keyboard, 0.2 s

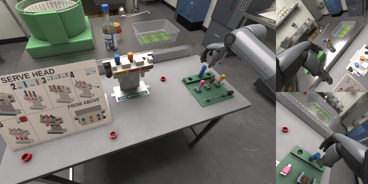R 372 422 568, 0 100 0, -32 0 95, 33, tips 16 22 124, 26 72 125, 6 71 125, -13 40 66. L -194 69 449, 0 100 0, 0 0 -100, 96, tips 17 13 122, 29 -106 123, 6 -107 125, -18 -107 121. Base. Head 0 50. Camera 552, 0 76 65, 100 0 0

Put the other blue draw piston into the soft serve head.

R> d1 f10 x1
